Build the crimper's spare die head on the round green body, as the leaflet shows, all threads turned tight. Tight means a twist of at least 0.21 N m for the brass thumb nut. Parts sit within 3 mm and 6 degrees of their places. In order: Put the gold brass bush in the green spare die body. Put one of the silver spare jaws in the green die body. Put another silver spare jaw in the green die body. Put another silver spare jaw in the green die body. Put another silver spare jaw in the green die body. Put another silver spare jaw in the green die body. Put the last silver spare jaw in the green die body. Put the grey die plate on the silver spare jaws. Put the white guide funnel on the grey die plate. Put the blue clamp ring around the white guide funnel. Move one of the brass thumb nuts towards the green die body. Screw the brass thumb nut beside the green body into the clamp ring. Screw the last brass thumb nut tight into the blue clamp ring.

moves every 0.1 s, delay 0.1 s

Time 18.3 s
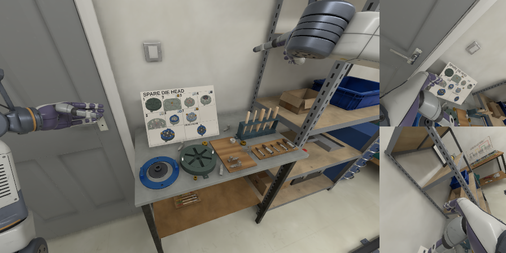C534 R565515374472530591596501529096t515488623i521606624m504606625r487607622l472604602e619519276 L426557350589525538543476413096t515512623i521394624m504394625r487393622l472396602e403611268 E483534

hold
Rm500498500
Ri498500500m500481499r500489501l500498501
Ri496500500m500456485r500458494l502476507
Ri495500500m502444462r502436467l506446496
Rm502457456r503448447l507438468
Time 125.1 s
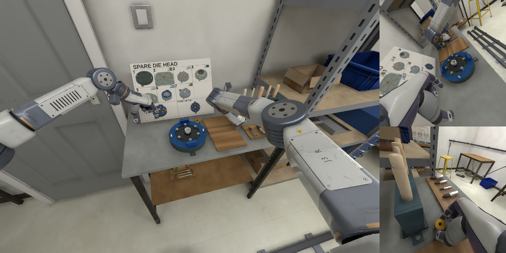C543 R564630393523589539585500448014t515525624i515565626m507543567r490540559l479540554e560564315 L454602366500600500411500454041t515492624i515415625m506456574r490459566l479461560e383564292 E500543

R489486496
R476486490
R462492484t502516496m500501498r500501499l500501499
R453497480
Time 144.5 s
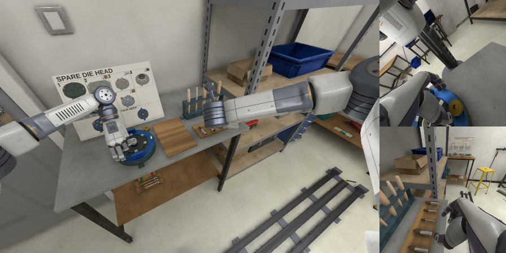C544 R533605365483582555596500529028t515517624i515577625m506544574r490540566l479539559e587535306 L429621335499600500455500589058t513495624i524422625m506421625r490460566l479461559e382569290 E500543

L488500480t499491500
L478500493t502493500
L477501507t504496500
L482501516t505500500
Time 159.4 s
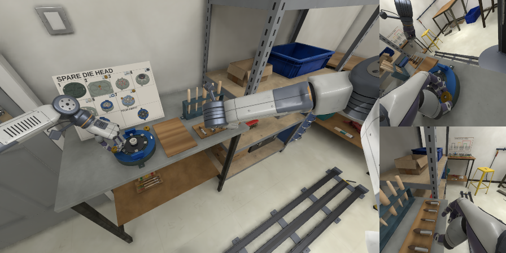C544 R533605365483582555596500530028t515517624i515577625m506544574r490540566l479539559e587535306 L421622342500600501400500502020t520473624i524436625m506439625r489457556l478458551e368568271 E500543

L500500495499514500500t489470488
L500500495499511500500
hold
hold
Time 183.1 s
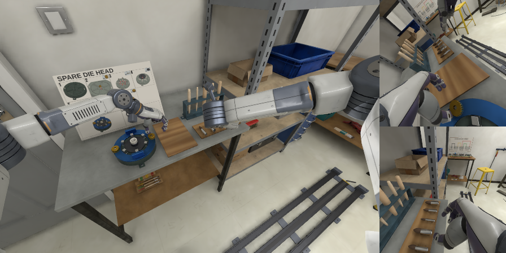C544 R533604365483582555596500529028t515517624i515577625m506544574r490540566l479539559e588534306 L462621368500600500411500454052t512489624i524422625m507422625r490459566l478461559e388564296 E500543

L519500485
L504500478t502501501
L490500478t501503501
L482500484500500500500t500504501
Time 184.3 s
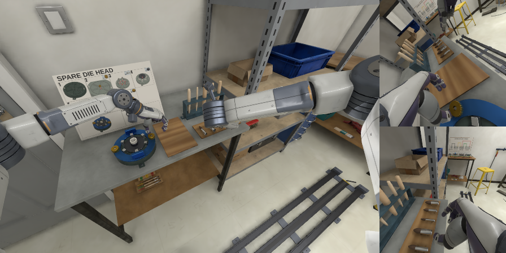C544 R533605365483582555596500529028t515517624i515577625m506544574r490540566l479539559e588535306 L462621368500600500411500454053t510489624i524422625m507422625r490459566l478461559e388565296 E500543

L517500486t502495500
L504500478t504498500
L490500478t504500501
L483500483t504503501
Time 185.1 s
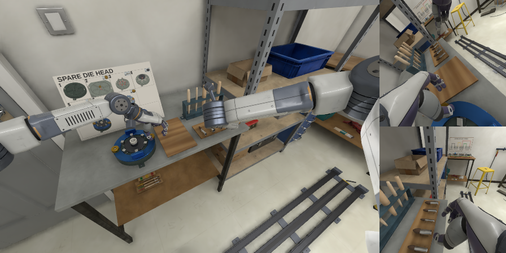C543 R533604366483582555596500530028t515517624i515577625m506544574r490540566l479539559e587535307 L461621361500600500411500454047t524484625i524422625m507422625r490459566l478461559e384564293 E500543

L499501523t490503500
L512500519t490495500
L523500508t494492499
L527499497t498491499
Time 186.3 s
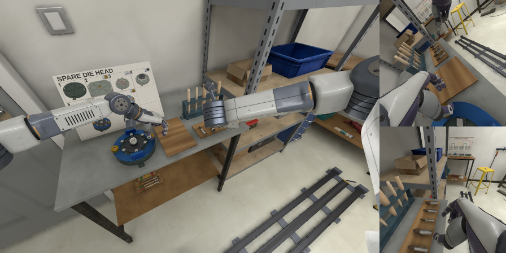C543 R533604366483582555596500530028t515517624i515577625m506544574r490540566l479539559e587535306 L461621361500600500411500455045t525481624i524422625m507422625r490459566l478461559e384563293 E500543

L498501524t487506500e512499511
L512501520t487497500e516499514
L523501509t493493500
L527498498t497492500
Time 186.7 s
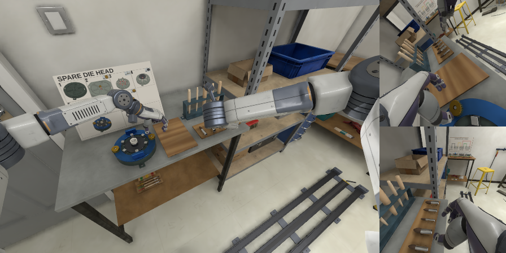C544 R533605365483582555596500530028t515517624i515577625m506544574r490540566l479539559e588535306 L462622368500600500411500454057t511494624i524422625m507422625r490459566l478461559e388564296 E500543

L519499486t501492500
L506500477t504494500
L491500478t505497500
L482500483t505501500
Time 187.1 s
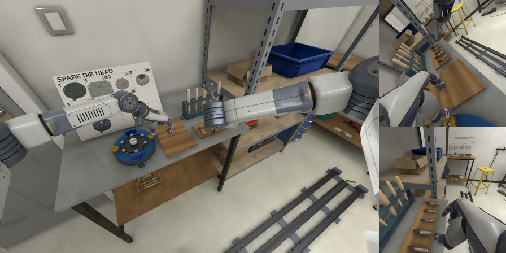C543 R533605365483582555596500530028t515517624i515577625m506544574r490540566l479539559e587535306 L468621362500600500411500455044t511481624i524422625m507422625r490459566l478461559e388564297 E500543

L479501495t504506501
L480501507t501511501
L480501508t497512501e495498495
L476501502t492514501
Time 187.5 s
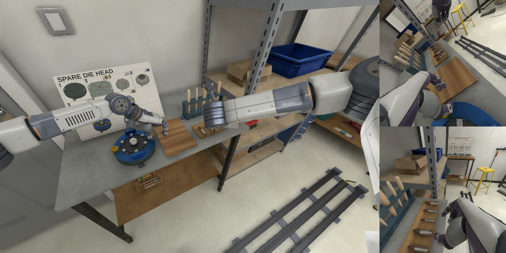C543 R533605366483582555596500530028t515517624i515577625m506544574r490540566l479539559e587535307 L462621361500600500411500455039t525476623i524422625m507422625r490459566l478461559e383564293 E500543

L477501498t490517501
Lt488519501
Lt495503500
L501500501t498495500
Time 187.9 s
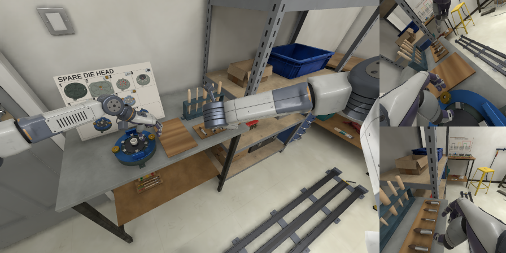C543 R534605365483582555596500530028t515517624i515577625m506544574r490540566l479539559e588535306 L456622360500600500411500454056t515492624i524422625m507422625r490459566l478461559e381564290 E500543

Lt500493500
L503500502t501495500
L509500506
L514500511
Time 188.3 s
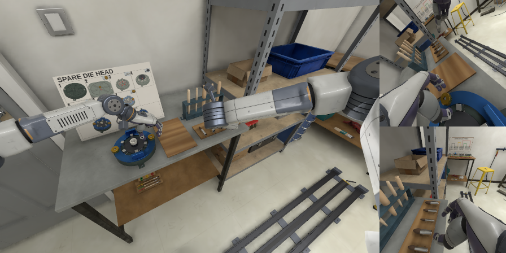C543 R533605365483582555596500530028t515517624i515577625m506544574r490540566l479539559e587535306 L456622361500600500411500455049t515486624i524422625m507422625r490459566l478461559e381564290 E500543

L510500516
L505499518t500497500
L510499517t499492500
L519500512t500490500
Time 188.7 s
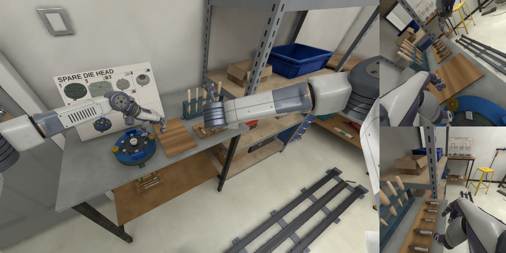C543 R533605365483582555596500529028t515517624i515577625m506544574r490540566l479539559e588535306 L459622367500600500411500454055t514492625i524421625m507422625r490459566l478461559e386565294 E500543

L526500502t502490499
L524500491t504492499e506494506
L512500481t503497500e495494497
L497500477t501502500
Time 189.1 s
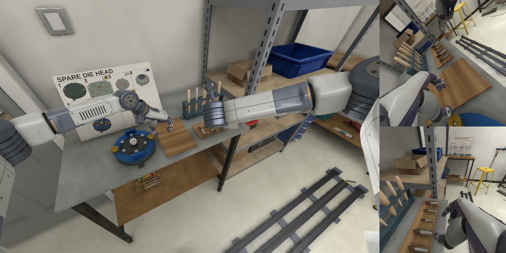C543 R533605365483582555596500529028t515517624i515577625m506544574r490540566l479539559e587535306 L468622366500600500411500455044t515481624i524421625m507422625r490459566l478461559e390564298 E500543

L485500481t500504501
L481500489
L481500502t498506501
L483501512t495508500
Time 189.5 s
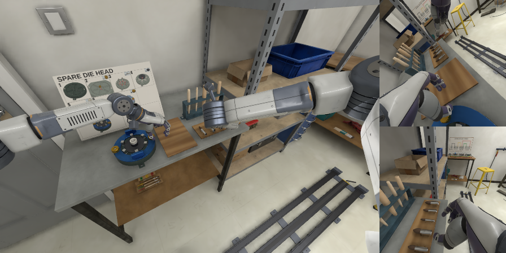C543 R533605365483582555596500530028t515517624i515577625m506544574r490540566l479539559e587535306 L464621360500600500411500455041t520478624i524421625m507422625r490459566l478461559e384563294 E500543

L486501520t492509500
L491502524t489510500
L500501524t484510501
L508502520t479509501
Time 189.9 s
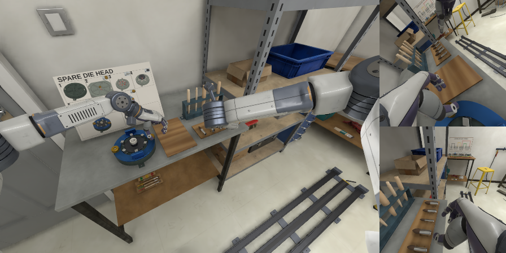C543 R533604366483582555596500530028t515517624i515577625m506544574r490540566l479539559e587535307 L461621365501600499411500454048t536485623i524421625m507422625r490459566l478461559e385564295 E500543

L516502512t474504501e512497510
L517505501t471496500
L509504490t471488500
L498505483t473483499
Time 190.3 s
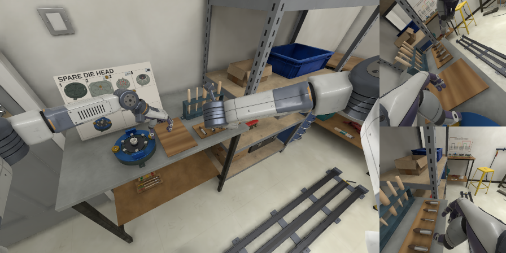C543 R533604366483582555596500529028t515517624i515577625m506544574r490540566l479539559e587535307 L468620366500600499412499453064t527500624i524421625m507422625r490459566l478461559e390563299 E500543

L486504485t476482498
L479504492t480484497
L478503505t483489497
L478503512t484497498
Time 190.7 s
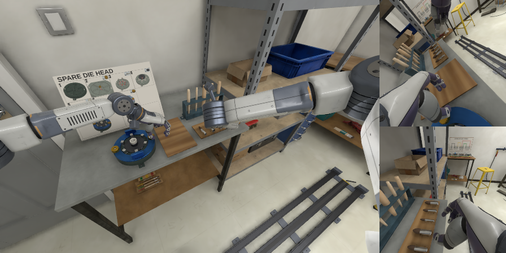C543 R533604366483582555596500530028t515517624i515577625m506544574r490540566l479539559e587535307 L464621359500600500411500454040t514477623i524421625m507422625r490459566l478461559e384562294 E500543

L475503510t483504499
L473503505t479509499
L477503504t476516500
Lt474524501
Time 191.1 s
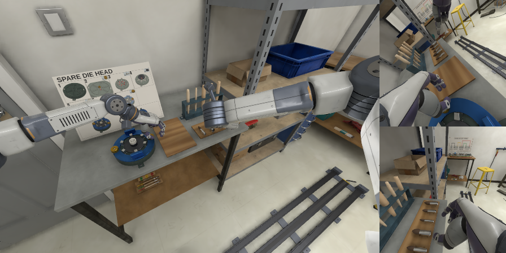C543 R533604366483582555596500530028t515517624i515577625m506544574r490540566l479539559e586535307 L458621359501600499411500454026t521463620i524421625m507422625r490459566l478461559e381563291 E500543

L487504508t472529500
Lt474526497
Lt505507501
Lt507504501
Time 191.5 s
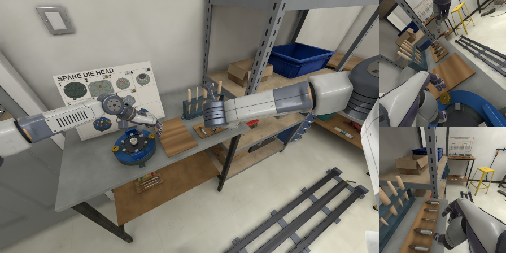C544 R533605365483582555596500530028t515517624i515577625m506544574r490540566l479539559e588535306 L456621360500600500411500454050t501487623i524421625m507422625r490459566l478461559e381563289 E500543

L498500501500496500500t511495502i500505500m500505500e499493500
L498502500500482500500t510491501e496489497
L499502500500473500500t507490500i500505500m500505500
L501500500501479500500t504495500i500503500
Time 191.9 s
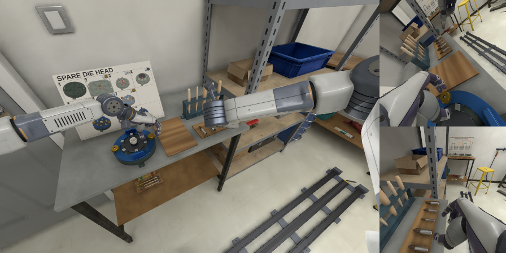C544 R533604365483582555596500530028t515517624i515577625m506544574r490540566l479539559e588534306 L455621360500600500419500441042t513483624i524426625m507426625r490459566l478461559e380561289 E500543

Lt502496500i500505500m500505500
Lt501497500m500505500
L500501500t500496500i500505500m500505500
Lt500496500i500505500m500505500
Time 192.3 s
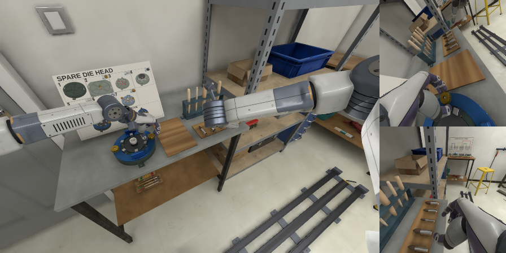C543 R533604365483582555596500530028t515517624i515577625m506544574r490540566l479539559e588534306 L455621360500600500427500432032t515478624i524431625m507431625r490459566l478461559e379559288 E500543

Lt500496500i500505500m500505500
L500500500t500496500i500505500m500505500
Lt500495500i500505500m500501500
Lt500497499i500501499m500502499
Lt501484496i499506498m499508497r500500499l500500499
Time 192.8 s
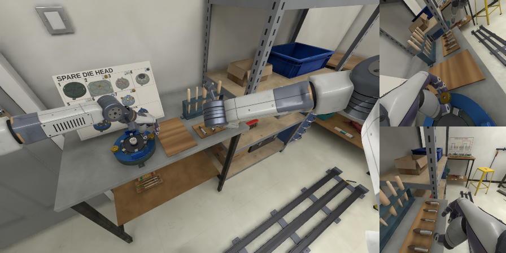C543 R533604365483582555596500530028t515517624i515577625m506544574r490540566l479539559e588534306 L455621360500600500427500432024t515475625i524436626m507435626r490459566l478461559e379559288 E500543

Lt502476492i498511496m499512495r500500497l501500497
Lt502477493
Li498512497m500512495r500500497
Lr500500497l501499498
Ll500500498
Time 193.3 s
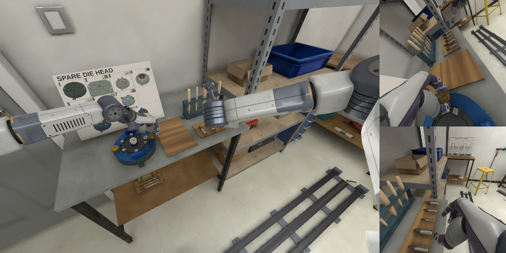C543 R533604365483582555596500530028t515517624i515577625m506544574r490540566l479539559e588534306 L455622360500600500427500432021t515473624i524437625m506436625r490459563l479461556e379559288 E500543

Lt502477493r500500497l500500498
Li498511496r500500497l500500498
L500500500499505500500
L500500499499518500500m499511496r500499498l500499498
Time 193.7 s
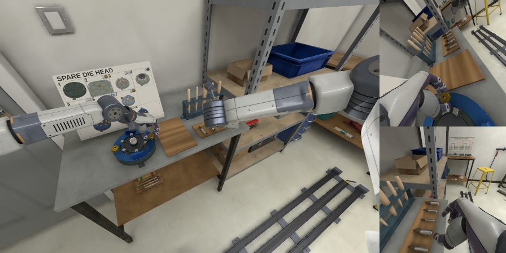C543 R533604365483582555596500530028t515517624i515577625m506544574r490540566l479539559e588534306 L455621360500600500427500432021t515473624i524437625m506437625r490460559l479460554e379559288 E500543

L500500499500531500500
L501500498500535500500t500474491i498513495m500512495r499499498e509519507
L502500498500524499500t498472489i498516494m500513494l500499499
Lt496469488i498518494m500514494r499499499
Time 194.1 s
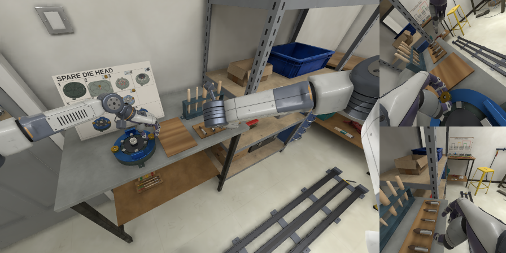C544 R533605365483582555596500530028t515517624i515577625m506544574r490540566l479539559e588535306 L455622360500600500407500463021t520473624i523436625m506438625r490459557l479459552e381564290 E500543

Li498517494l500499499
L501499498t494469488r500498499
Lm500515493
L501500499500504500500
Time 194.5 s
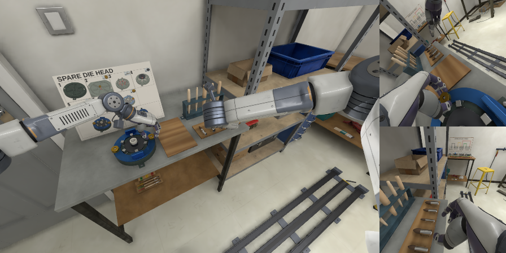C543 R533605365483582555596500530028t515517624i515577625m506544574r490540566l479539559e588535306 L456622360501600500406500467020t519472624i524437625m505437625r490457556l478458551e382566291 E500543

L500500499500511500500
L501500499500512500500
Lt494470487i498514495m501515493
hold
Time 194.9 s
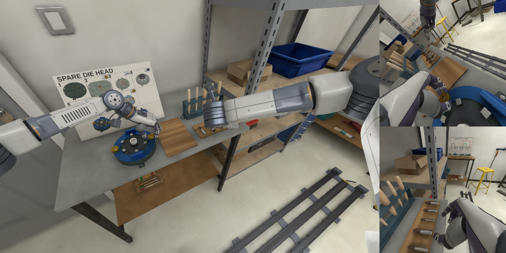C544 R533605365483582555596500530028t515517624i515577625m506544574r490540566l479539559e588535306 L456622360500600500402500478019t520472624i524438625m504438625r490457556l478458551e383567292 E500543

hold
L500500499500508500500t492470488
L500500499500514501500
L500500499500512500500
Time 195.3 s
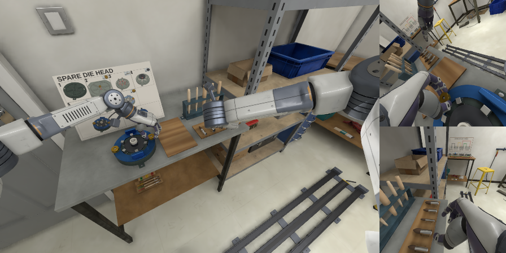C543 R533605365483582555596500530028t515517624i515577625m506544574r490540566l479539559e588535306 L456622360501600500401501484019t519472624i524438625m505437625r490457556l478458551e384567292 E500543

Lt491470487
hold
Lt490470488
hold
L501500500
L502500501500501501500t489470488
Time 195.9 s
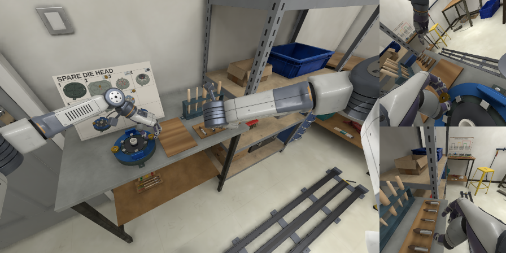C543 R533605365483582555596500530028t515517624i515577625m506544574r490540566l479539559e588535306 L456622359501600500400501490019t519472624i524439625m505437625r490457556l478458551e385568293 E500543

L502500502t495485496i499506498m501508497
Lt500499500i500499500m500500501
Lt500501500i500497500m500498500
L501500501t499503499i500495500m499495500
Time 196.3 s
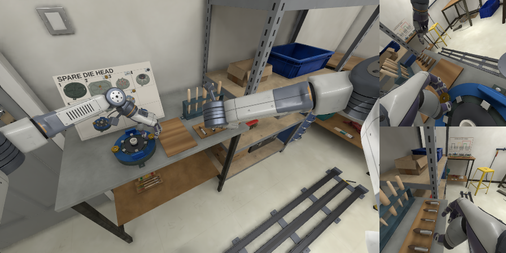C543 R533605365483582555596500530028t515517624i515577625m506544574r490540566l479539559e588535306 L456622360500600500400500491022t521474625i524438625m505437626r490457556l478458551e386568294 E500543

Lt497505499i500492500m500492499r500501502l500501501
Lt495504500m501493500r500504504l501503503
Lt494503500r500501505l501502505
Lt496500500m501499500r500501503
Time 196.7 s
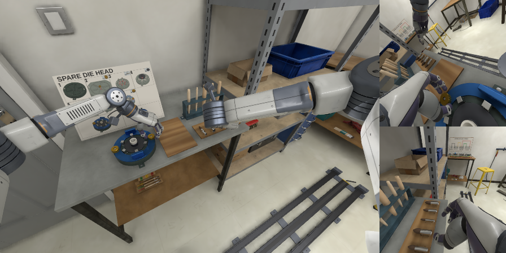C543 R533605365483582555596500530028t515517624i515577625m506544574r490540566l479539559e588535306 L456622360500600500400500491034t517479624i524430625m505429625r490459558l478460553e386568294 E500543

L500497500t499498500r500499505l500500502
L500492500i499499501l500500503
L500490500500495500500t500500501i499498500m500499500
L498495501500485500500r500500502l500500503
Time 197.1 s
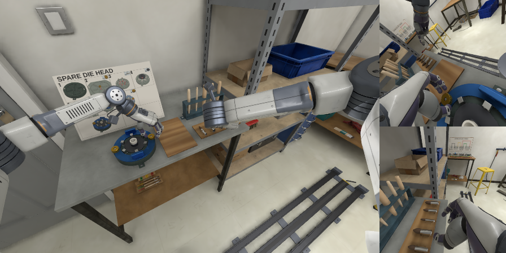C543 R533605365483582555596500530028t515517624i515577625m506544574r490540566l479539559e588535306 L456620360500600500400500491034t515478624i524429625m506429625r490459564l478461557e386567294 E500543

L497500501500474500500t500501500i500499500e485490487
L497501500500463500500r500501501
L499502500500461500500r500501501l501500501
L501506499500467499500
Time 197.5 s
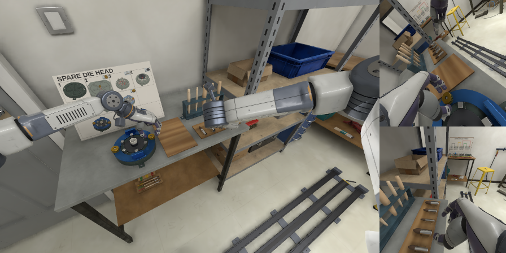C543 R533605365483582555596500530028t515517624i515577625m506544574r490540566l479539559e588535306 L455620360499600500411499454036t515479624i524427625m506428625r490459565l478461559e381564290 E500543

L501508500500478499500t500496500i500501500m500501500
L500506500500489500500t501492499i500503499m500504499r500500498l500500498
L499502501500496500500t500495500i500505500m500505500r500500501l500501500
L500500500t500499500m500505500r500500501l500500501
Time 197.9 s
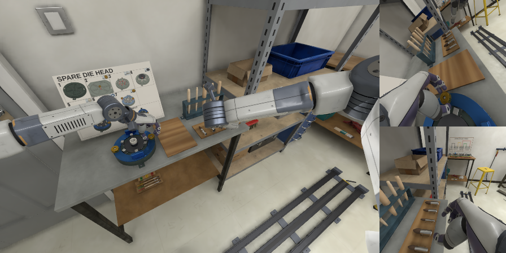C543 R533605365483582555596500530028t515517624i515577625m506544574r490540566l479539559e588535306 L455622360500600500427500432030t515475624i524429625m506430625r490460565l479461559e379562288 E500543

Lt500502500m500504500r500500501l500500501
Li500505500m500505500
Lt500501500i500505500m500505500
Li500505500
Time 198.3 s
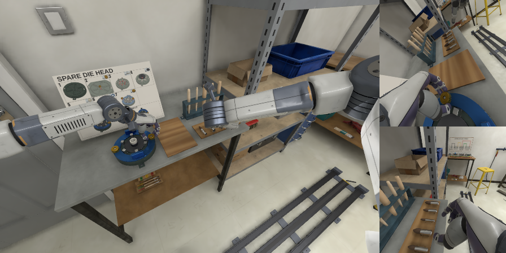C543 R533605365483582555596500530028t515517624i515577625m506544574r490540566l479539559e587535306 L455622360500600500427500432027t515476624i524434625m506435625r490460566l478461560e379562288 E500543

Lt500499500i500501500m500501500
Lt501486497i499506498m500505497r500500498l501500499
Lt502474493i498511496m500511495r500500497l501500497
Lt503468489i498515494m500515493
Lt503470489r500500497l501500497
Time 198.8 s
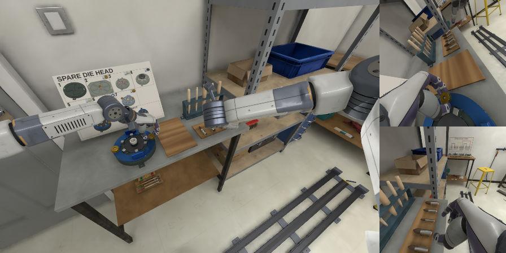C543 R533605365483582555596500530028t515517624i515577625m506544574r490540566l479539559e588535306 L456622360500600500427500432022t515474624i524437625m506437625r490460564l479461558e379562288 E500543

Lt503469488i497516494m499517493r500500497l501500497
hold
L500500500r500500497l500500498
L500500500500508500500l500500498
